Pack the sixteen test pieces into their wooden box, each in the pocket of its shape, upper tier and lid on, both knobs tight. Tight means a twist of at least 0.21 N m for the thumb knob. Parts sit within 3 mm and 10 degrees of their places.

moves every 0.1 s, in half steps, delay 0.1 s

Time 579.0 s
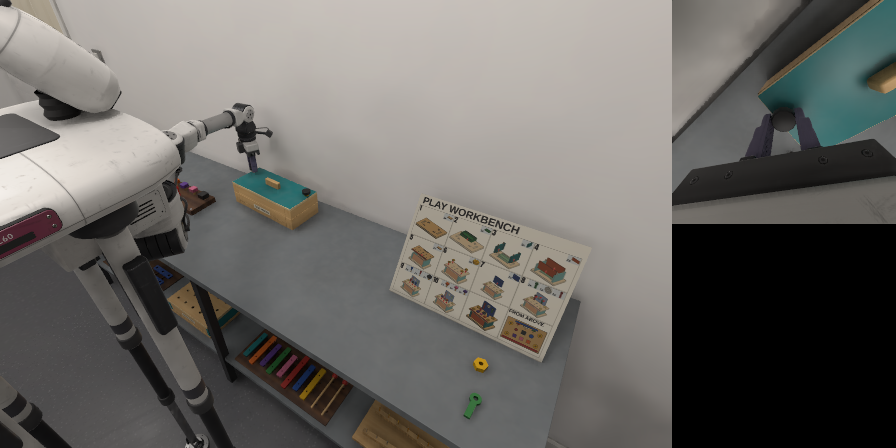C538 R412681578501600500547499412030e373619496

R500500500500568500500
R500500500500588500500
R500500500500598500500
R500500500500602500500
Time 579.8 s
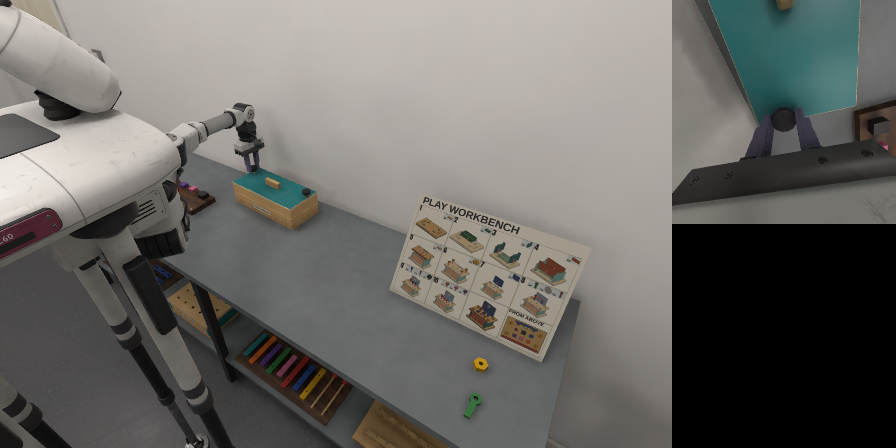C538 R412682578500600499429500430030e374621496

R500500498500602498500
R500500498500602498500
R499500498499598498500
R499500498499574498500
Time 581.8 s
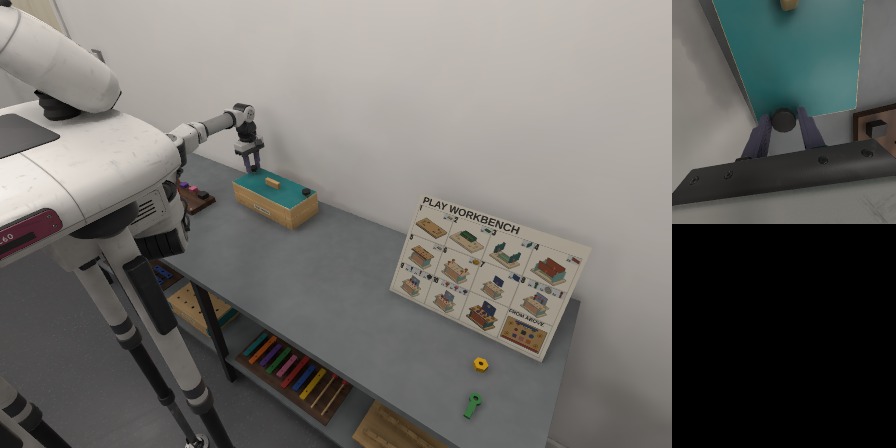C538 R412682578500600499454499411037e373621496

R500500500500398500500
R500502500500398500500
R500500500500404502500
R500500500500428502500
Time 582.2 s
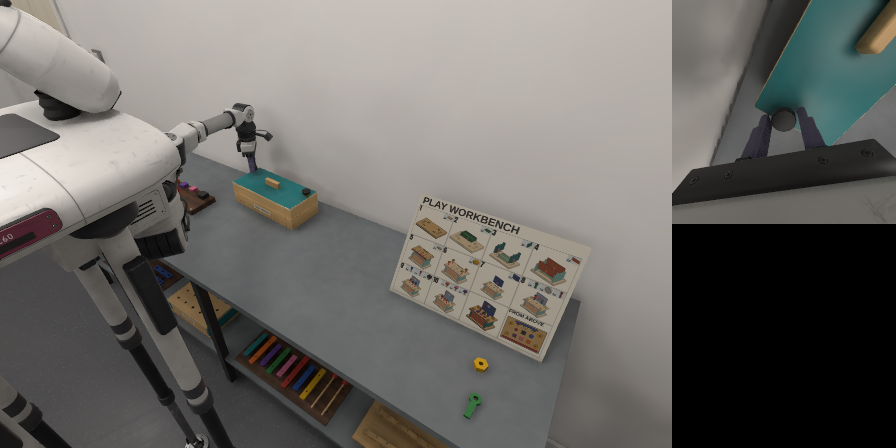C538 R412682578501600499519499402037e373621496

R500500500502454500500
R500500500502478500500
R500500500500494500500
R500500500
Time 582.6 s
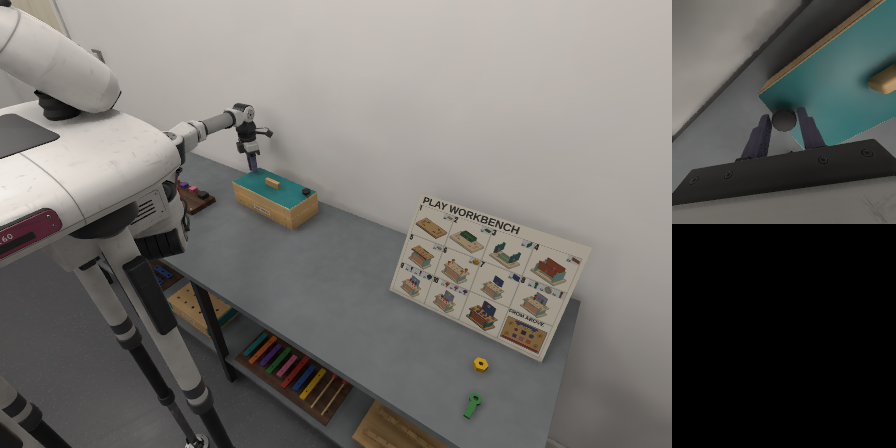C538 R412681578500600500547500412037e373620496

R500500500500500500485
hold
hold
hold
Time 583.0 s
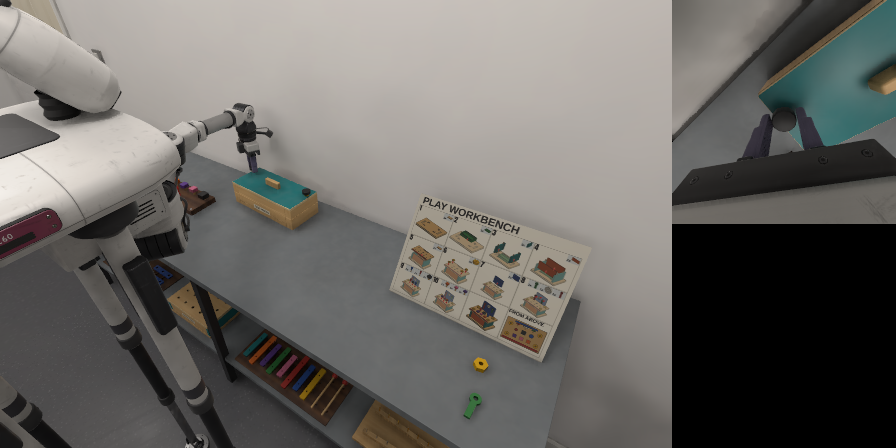C538 R412681578500600500547500412031e373620496

hold
hold
R500500500500534500500
R500500500500570500500
R500500500500590500500
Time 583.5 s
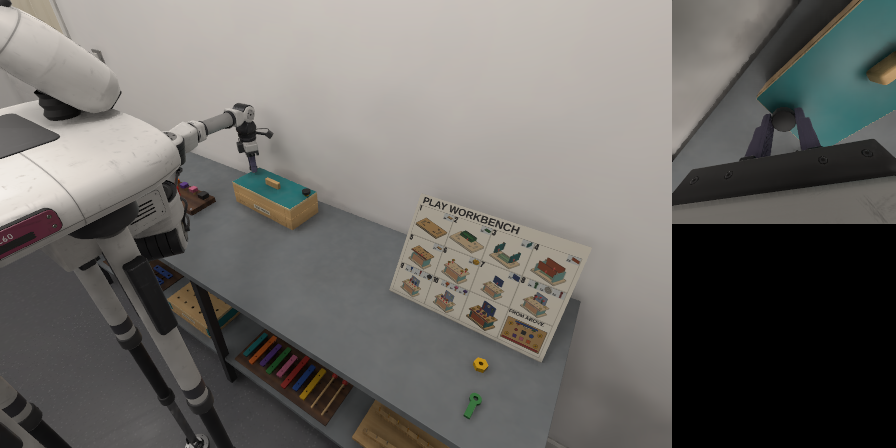C538 R412681578500600500531500405030e373620496

R500500500498598500500
R500500500498602500500
R500500500500602498500
R500500500498602500500
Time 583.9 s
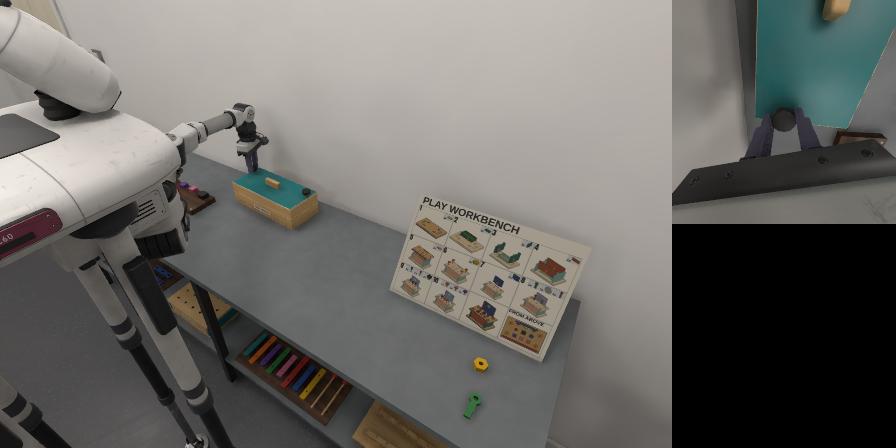C538 R412682578500600500460500409030e373621496

R500500498498602500500
R500500498500602500500
R500500498500602500500
R499500498498602500500
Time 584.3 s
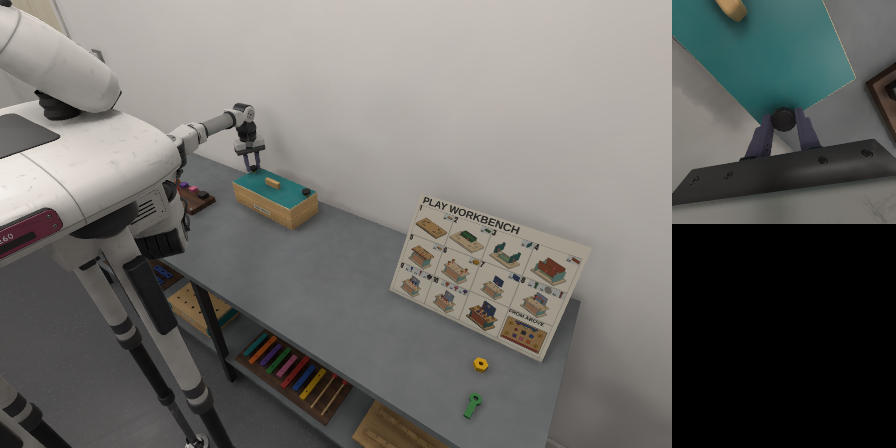C538 R412682578500600500408500462030e373622496

R499500498498598500500
R499500498498574500500
R499500498500546500515
R499500498500522500507
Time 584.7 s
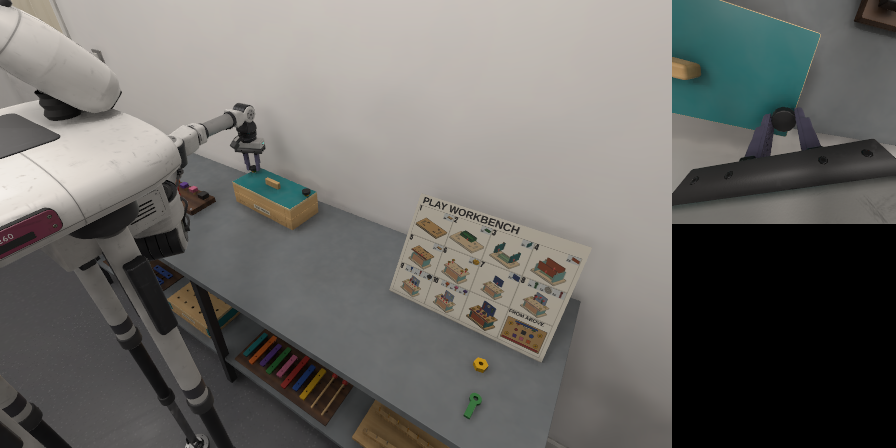C538 R412682578500600500403500523030e373623496

hold
R499500498498500500500
hold
R502502500
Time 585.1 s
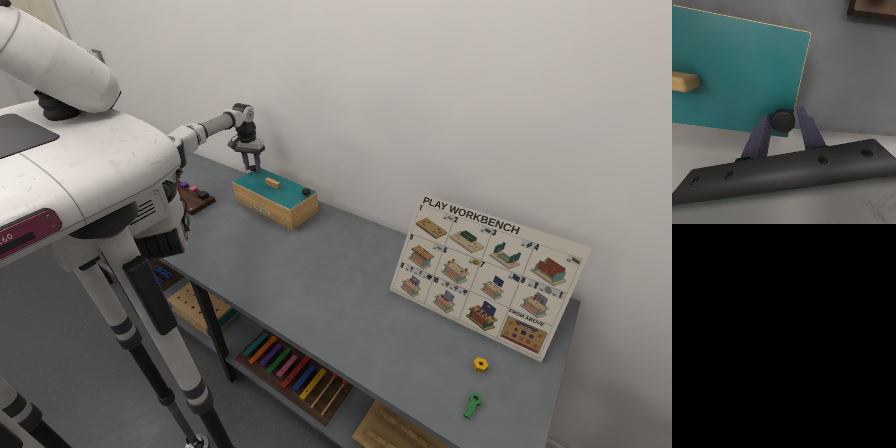C538 R412682578500600500404500529037e372623496

R502500500500494500500
R500500500500466500500
R500500500500434500500
R500500500500414500500
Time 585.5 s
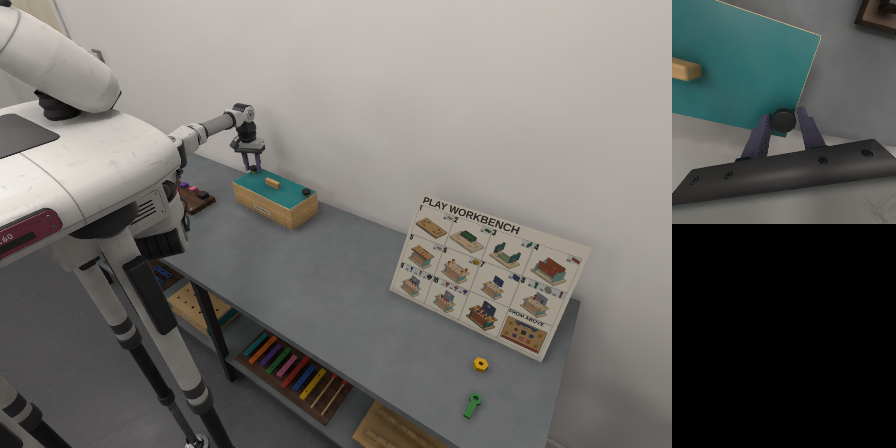C538 R412682578500600500401500512037e373623496

R500500500500404500500
R500500500500398502500
R500500500500398502500
R500500500500398500500
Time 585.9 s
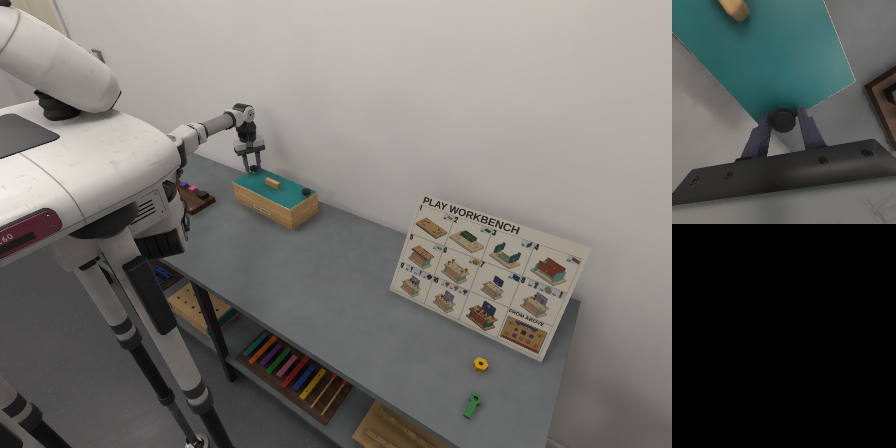C538 R412682578500600499418500443037e373622496

R498500501500398500500
R498498500500398500500
R500498500500400500500
R500500500500400502500e504488499
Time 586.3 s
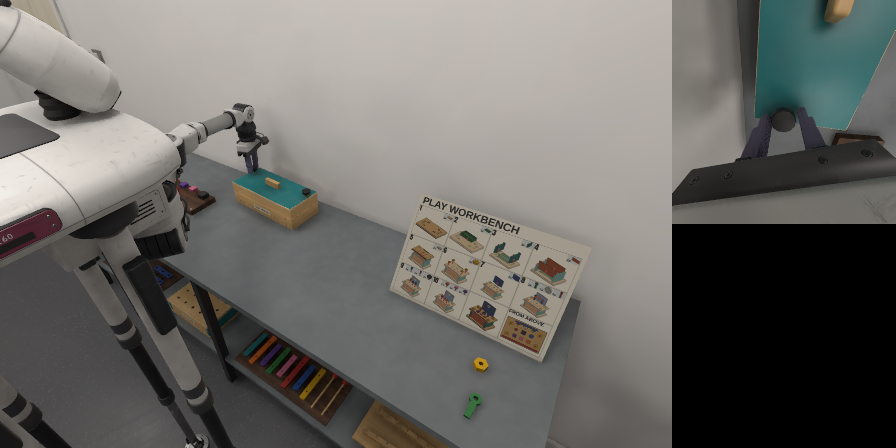C538 R412682578501600499489499401037e373621496

R502500500500402502500
R500500500502426500500
R498500500502454500500
R498500500500478500500
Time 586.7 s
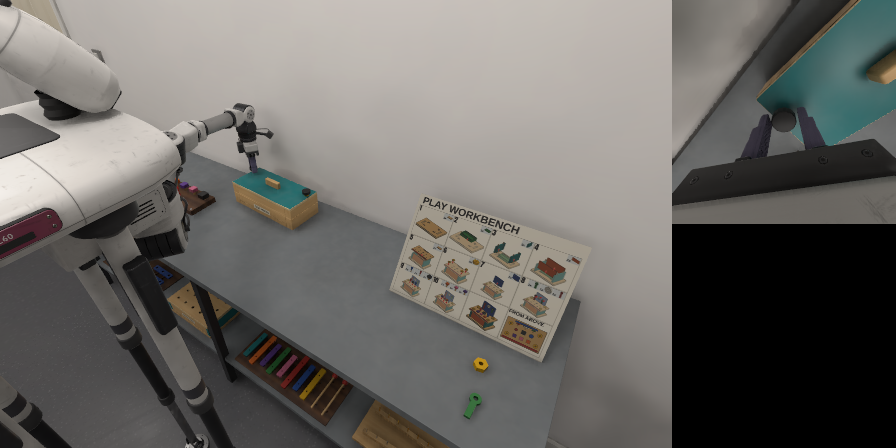C538 R412682578500600500544500410037e373619496

hold
hold
R500500500500502500485
hold
hold
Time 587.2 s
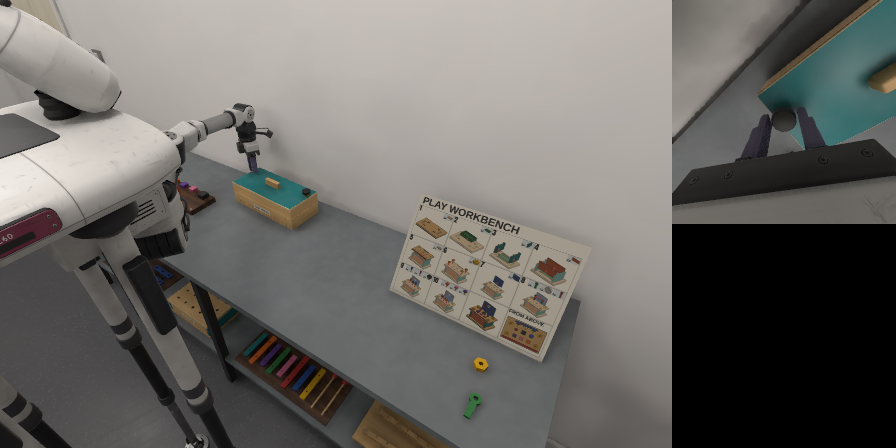C538 R412682578500600500546500411037e373619496

hold
hold
hold
R500500500500534500500
R500500500500568500490
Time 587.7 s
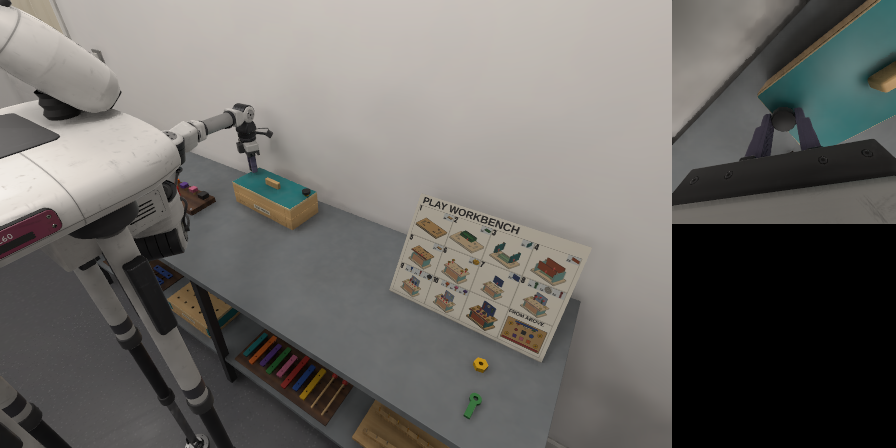C538 R412682578500600500543500410030e373620496

R500500500500588500500
R500500500500596500500
R500500500498600500500
R500500500499602498500
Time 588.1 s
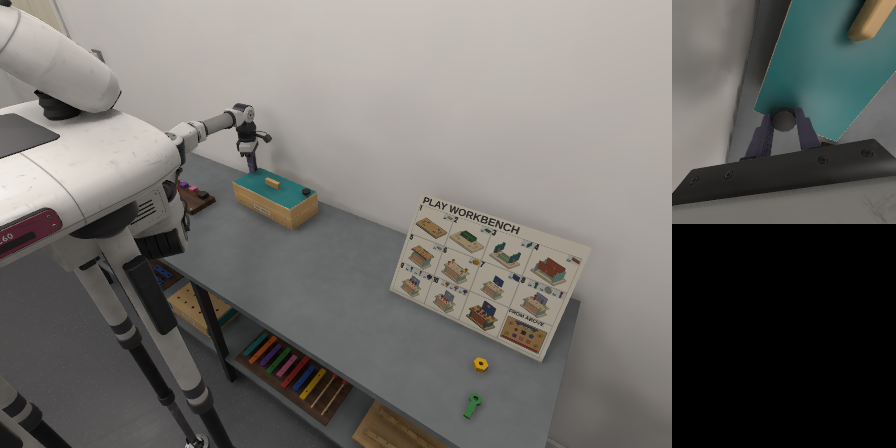C538 R412682578500600500487500401030e373620496

R500500498500602498500
R500500498500600500500
R500500498500602500500
R500500498498602500500
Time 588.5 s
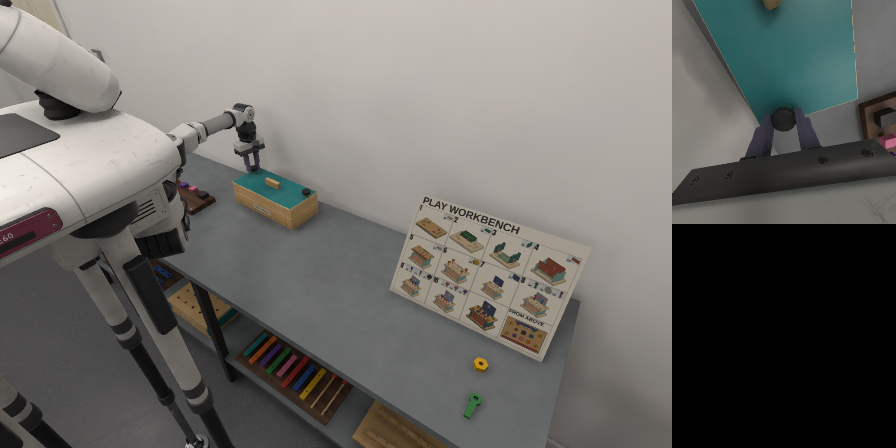C538 R412682578500600500417500445030e373622496

R500500498498600500500
R499500498500596500500
R499500498500574500500
R499500498498546500514
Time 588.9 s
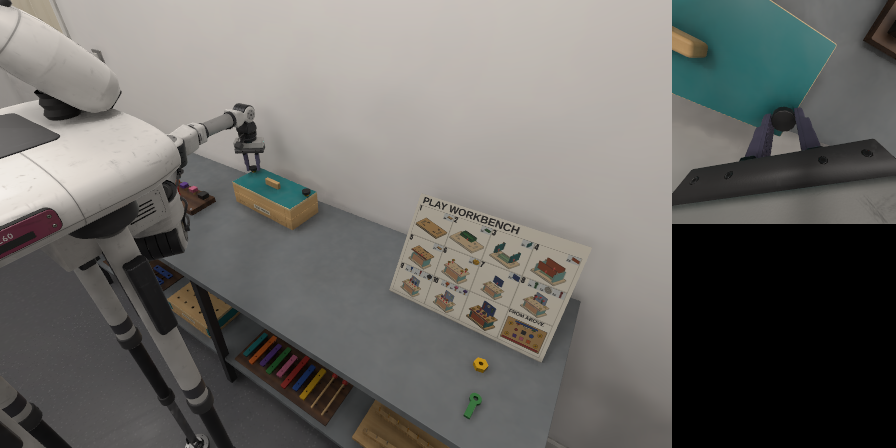C538 R412682578500600500400500507030e373622496

R499500498498522500507
hold
hold
hold
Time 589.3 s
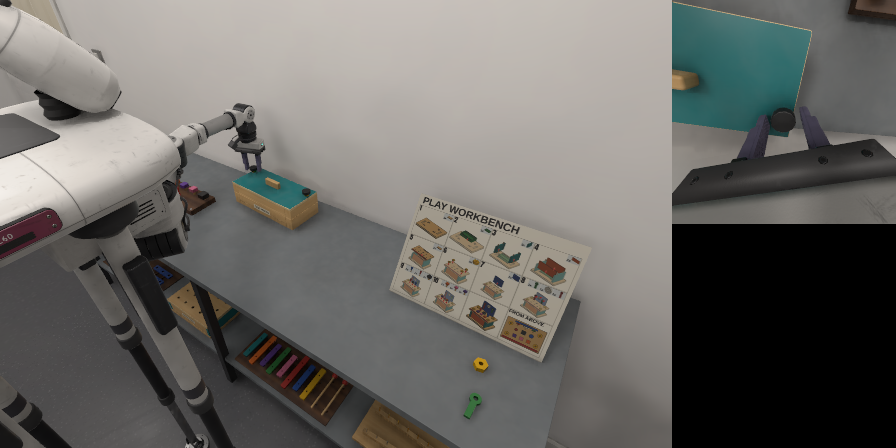C538 R412682578500600500404500529044e373623496

hold
R500500500500494500500
R500500500500466500500
R500500500500434500500
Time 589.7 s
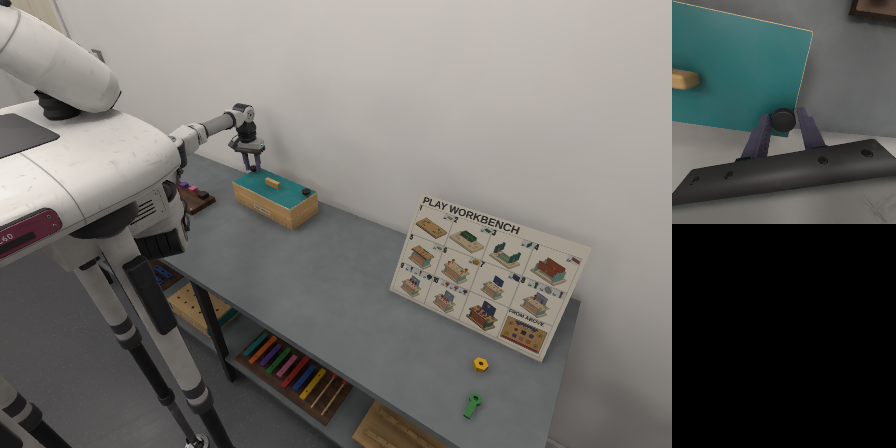C538 R412682578500600500404500527037e373623496

R500500500500412500500
R500500500500402500500
R500500500500400502500
R500500500500400502500
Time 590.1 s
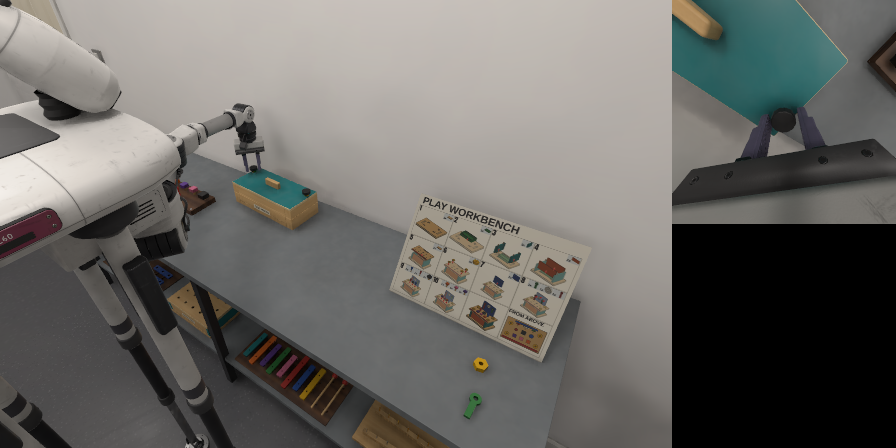C538 R412682578501600500405500467037e373622496

R500500500500398500500
R498500500500398500500
R498498500500398500500
R500498500500398500500
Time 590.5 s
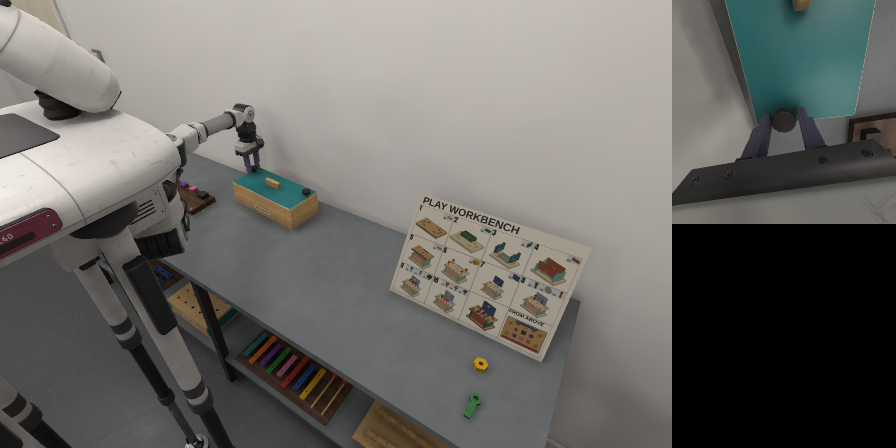C538 R412682578500600499454500411037e373621496

R500500500500398502500
R500502500500404502500
R500502500502428500500
R500500500502454500500
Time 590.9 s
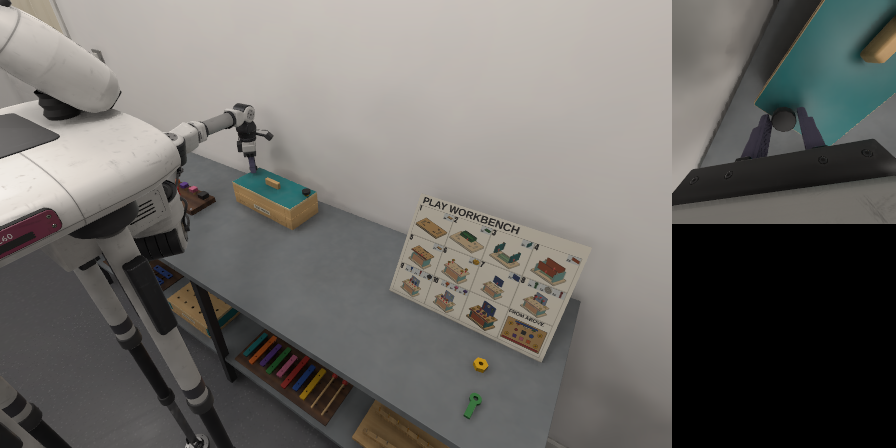C538 R412682578500600499527499404037e374620496

R500498500500478500500
hold
hold
R500500500500500500485
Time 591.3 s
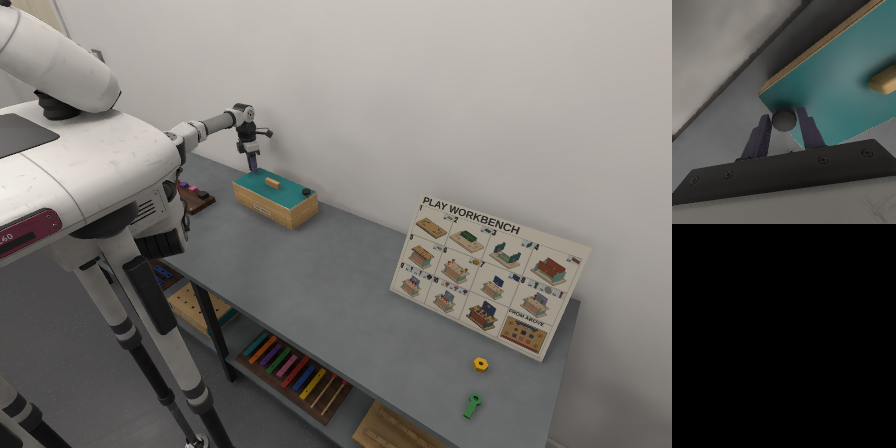C538 R412682578500600500547500412037e373620496

hold
hold
hold
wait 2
R500500500500534500500
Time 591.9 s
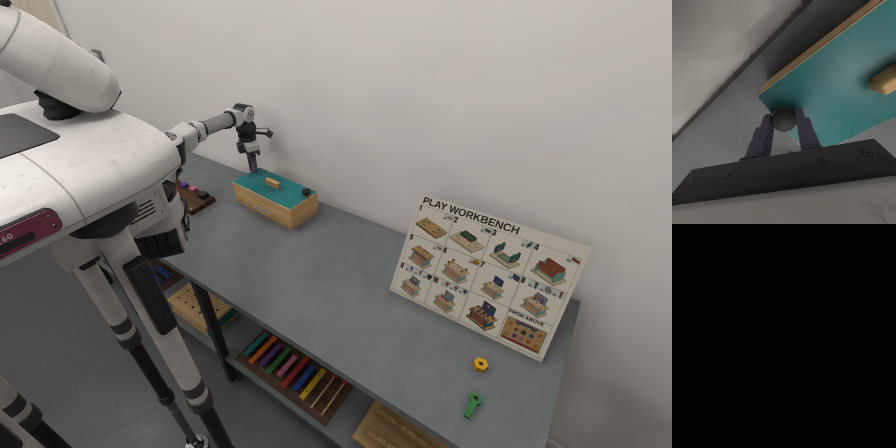C538 R412682578500600500547500412030e373620496

R500502500500570500500
R500502500500590500500
R500502500500598498500
R500502500500600498500
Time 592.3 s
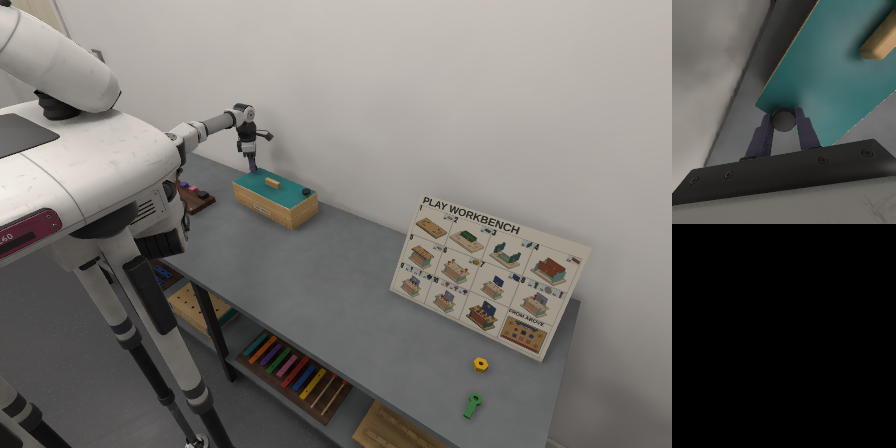C538 R412682578500600500506500400030e373621496

R500502500500602500500
R500502500500602500500
R500502500500602500500
R500502498500602500500
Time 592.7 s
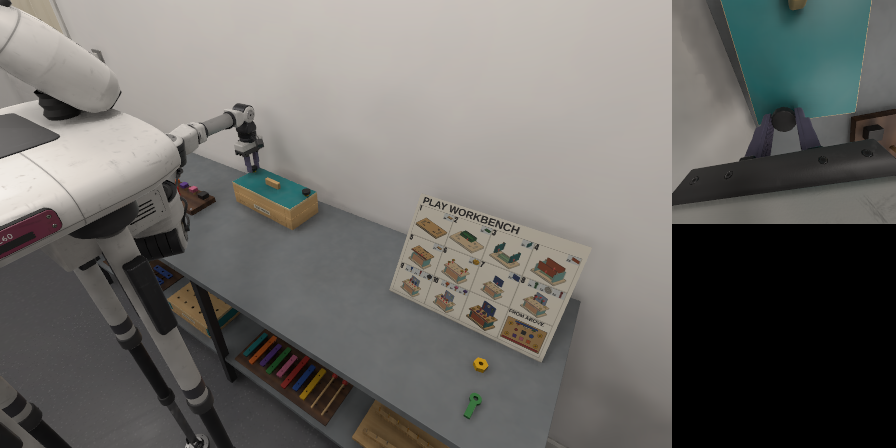C538 R412682578500600500435500424030e373622496

R500502498500602500500
R499502498498602500500
R499502498498598500500
R499500498500574500500
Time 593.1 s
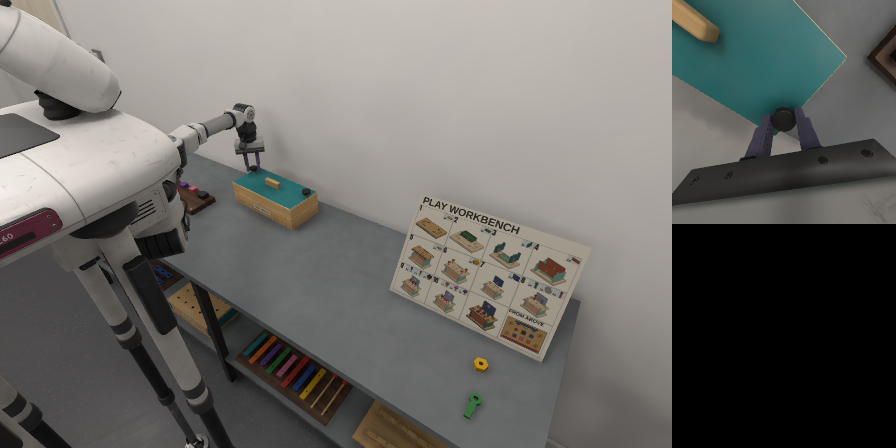C538 R412682578500600500401500490030e373623496

R499500498500546500515
R499500498498522500507
hold
hold
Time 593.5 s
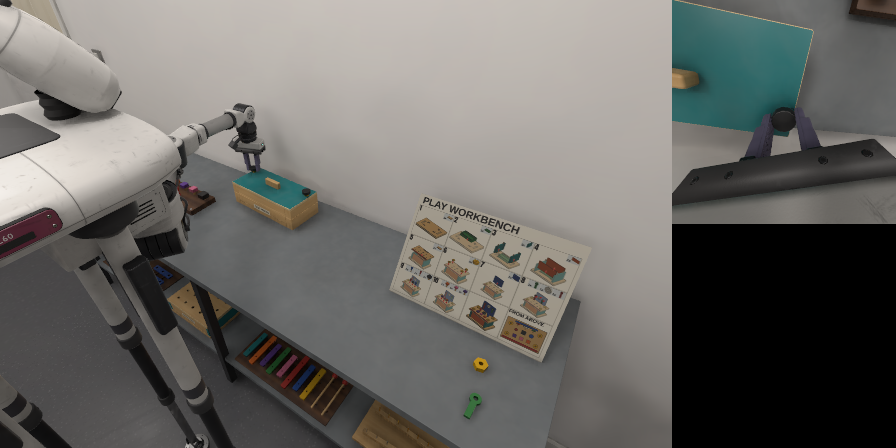C538 R412682578500600500404500529036e373623496

hold
hold
R500500500500494500500
R500500500500466500500
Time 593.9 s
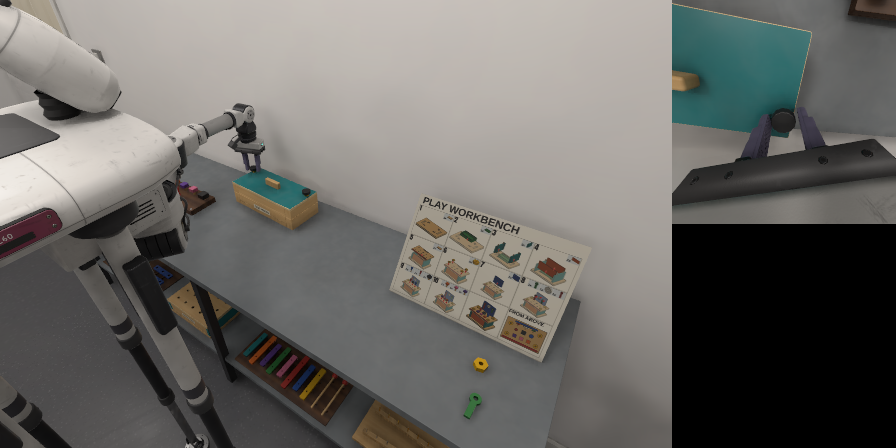C538 R412682578500600499404500529037e373623496

R500500500500434500500
R500500500502412500500
R500500500502402500500
R500500500500400500500
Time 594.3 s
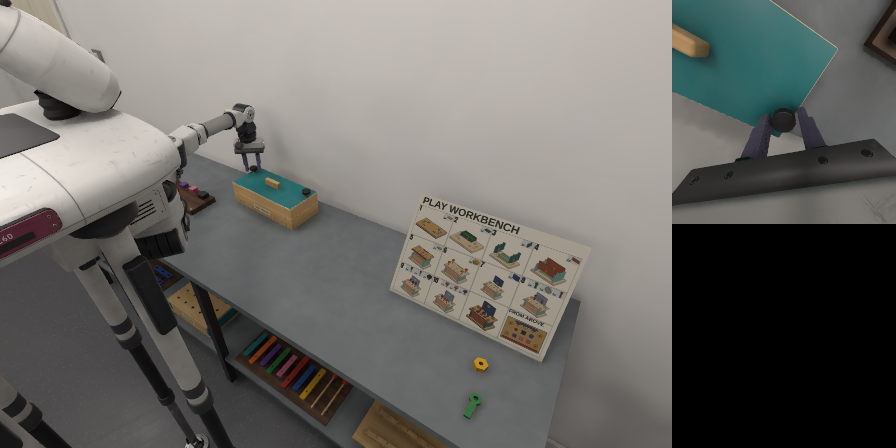C538 R412682578500600500403500477037e372622496

R500500500498400500500
R500500500500398500500
R500500500500398502500
R500500500500398502500
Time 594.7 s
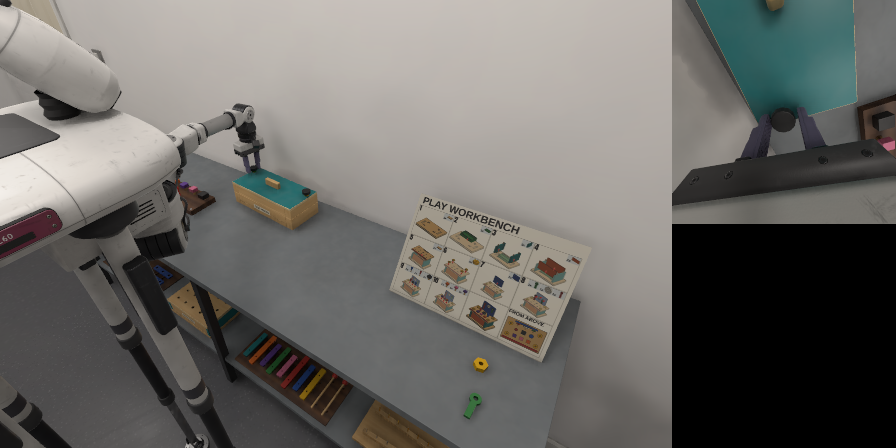C538 R412682578500600500446500416037e373622496

R502500500500398500500
R500500500500398500500
R498500500500404500500e499490498
R500500500502428500500
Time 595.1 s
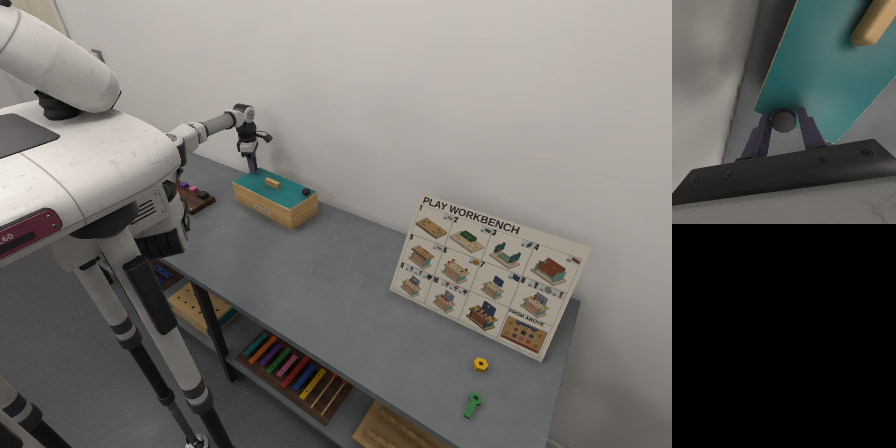C538 R412682578500600499509499400037e373621496

R500500500502454500500
R500500500500478500500
hold
R500500500
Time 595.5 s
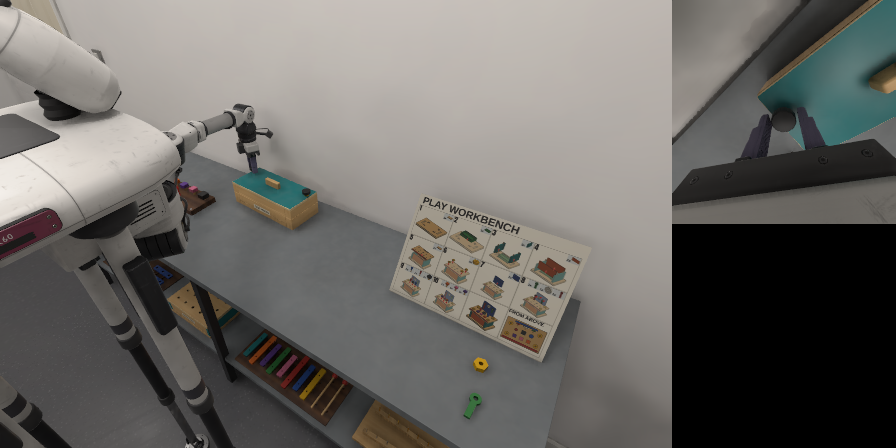C538 R412682578500600500546500411037e373620496

R500500500500500500485
hold
hold
hold
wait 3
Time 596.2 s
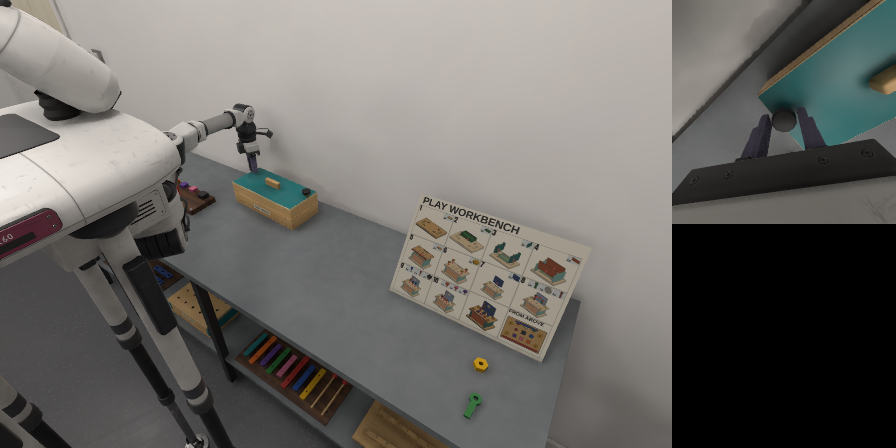C538 R412682578500600500547500412032e373620496

hold
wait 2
R500500500500534500490
R500500500500570500500
R500500500500590500500
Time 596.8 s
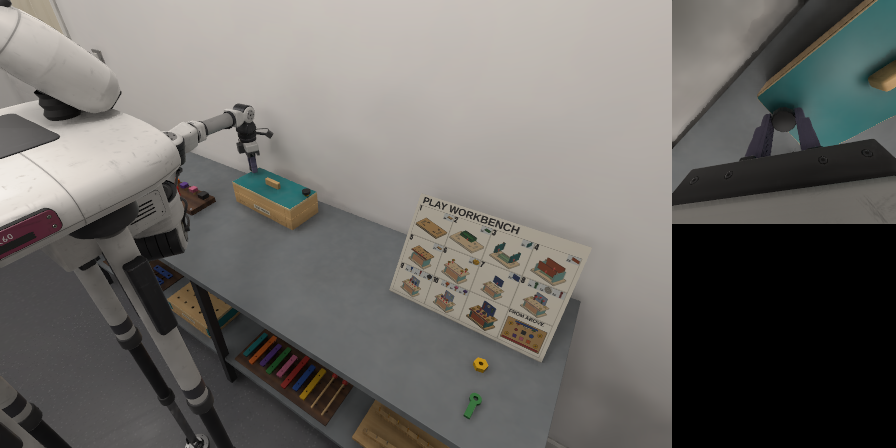C538 R412682578500600500538500407030e373620496

R500500500500598500500
R500500500500600500500
R500500500500602500500
R500500500498602500500
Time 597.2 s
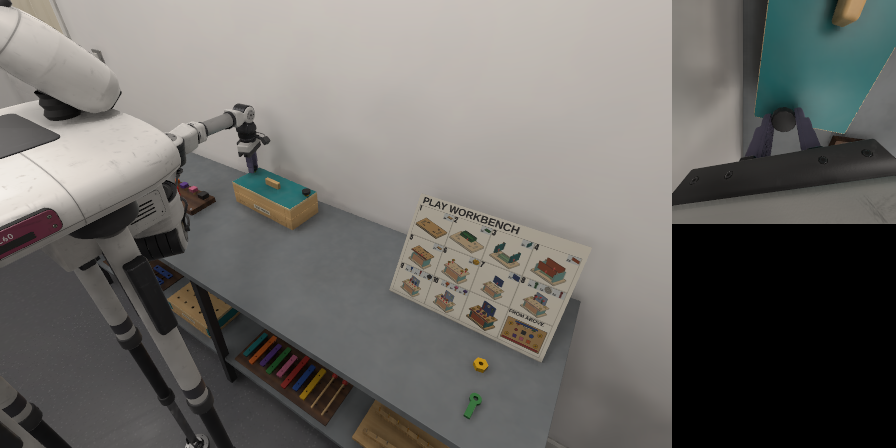C538 R412682578500600500460500409030e373621496

R500500500498602500500
R500500498500602500500
R500500498500602500500
R499500498498602500500
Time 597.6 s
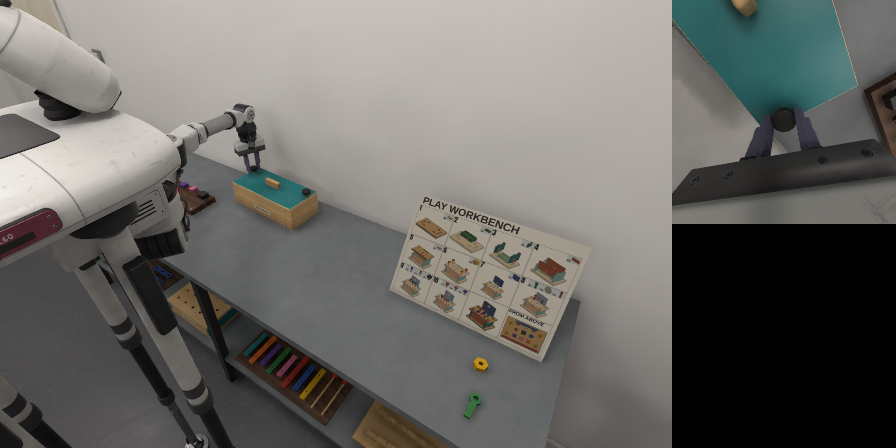C538 R412682578500600500411500454030e373622496

R499500498498596500500
R499500498498572500500
R499500498498546500514
R499500498498522500507
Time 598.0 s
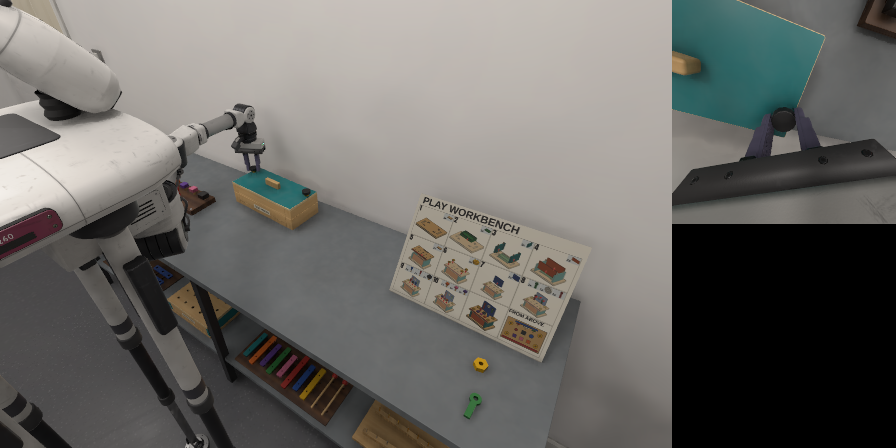C538 R412682578500600500403500523030e373623496

hold
hold
R500500500500494500500
R502500500500466500500
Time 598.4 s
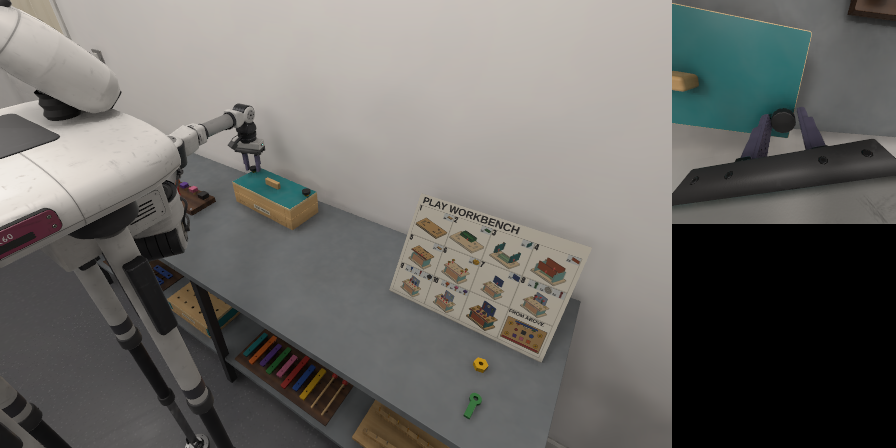C538 R412682578500600499404500529037e373623496

R500500500500434500500
R500500500500412500500
R500500500500404500500
R500500500500400500500
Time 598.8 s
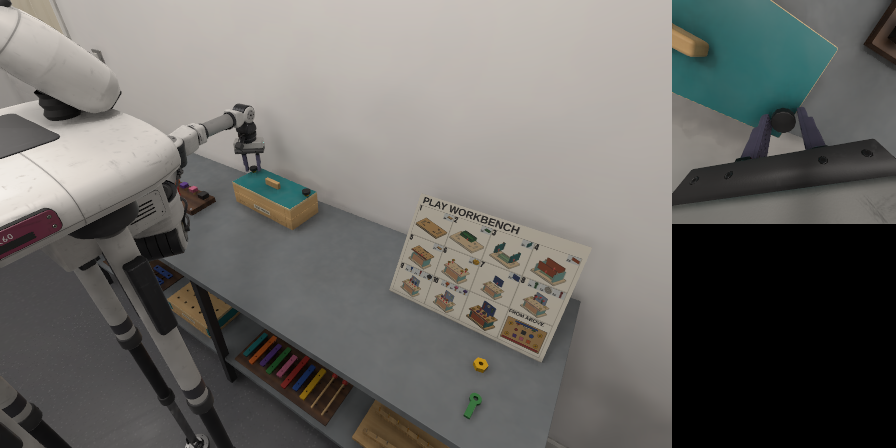C538 R412682578500600499403500477037e373622496

R500500500500398500500
R500500500500398500500
R500500500500398502500
R500500500500398502500
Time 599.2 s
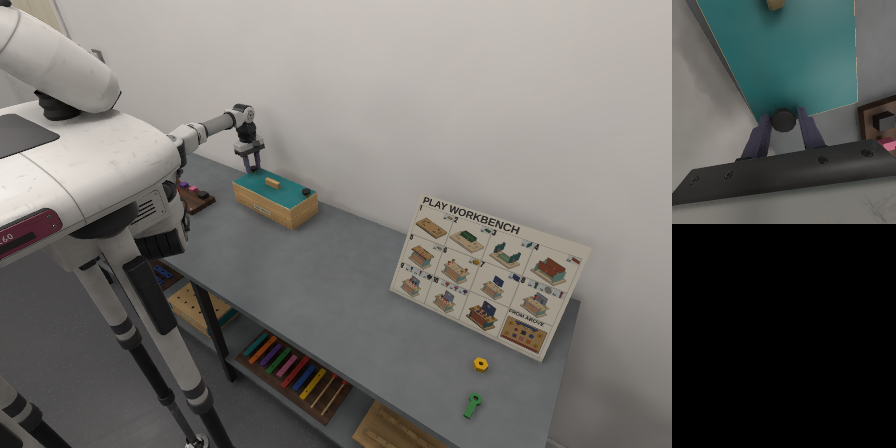C538 R412682578501600500438500422037e373622496

R500500500500400500500
R498500500502400500500
R498500500502402500500
R500500500500426500500
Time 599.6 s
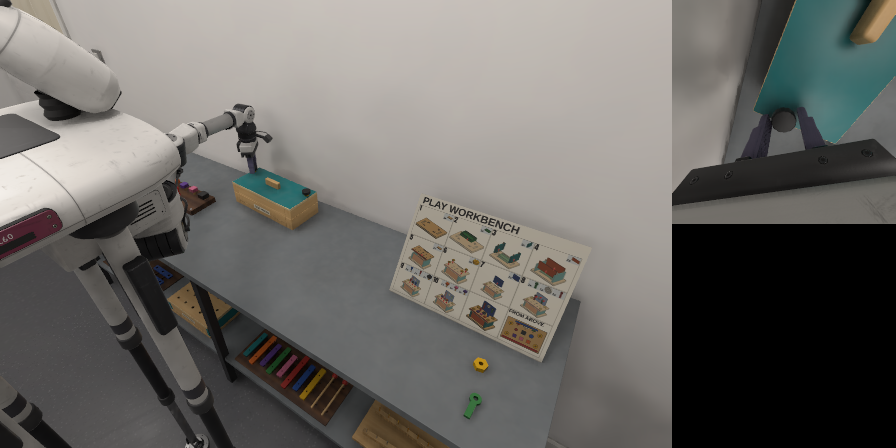C538 R412682578500600500518500402037e373621496

R502500500500456500500
R502500500500480500500
hold
hold
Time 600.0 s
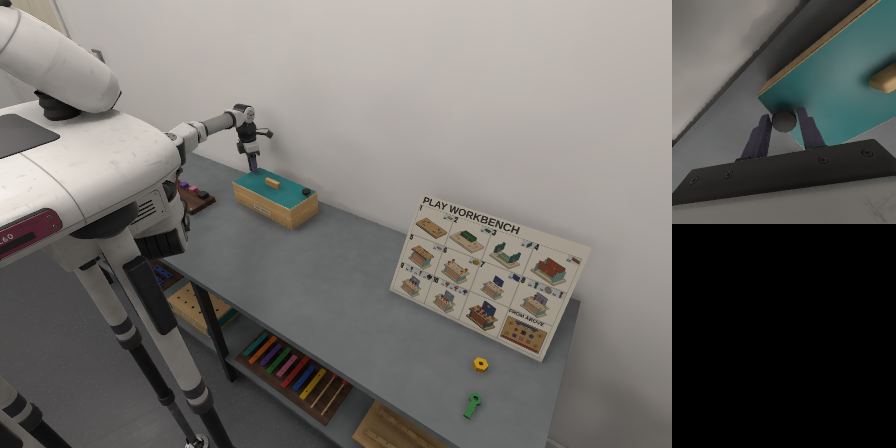C538 R412682578500600500546500411037e373620496

R500500500500500500485
hold
hold
hold
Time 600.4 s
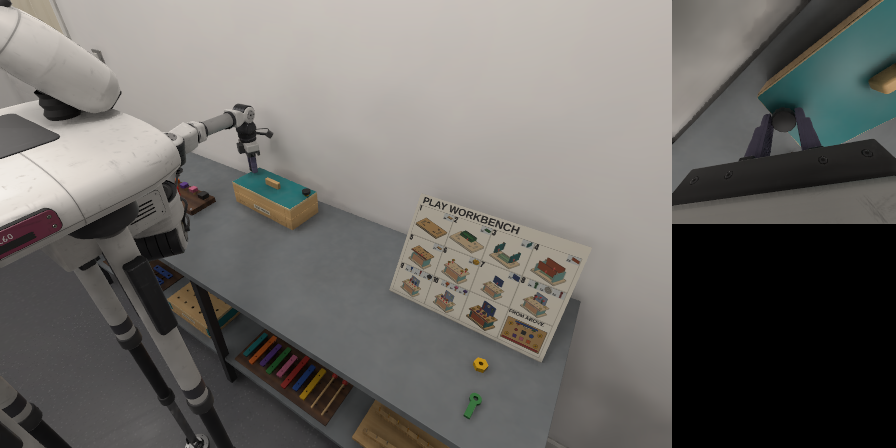C538 R412682578500600500546500411030e373620496

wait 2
R500500500500534500500
R500500500500568500500
R500500500500588500500
R500500500500598500500
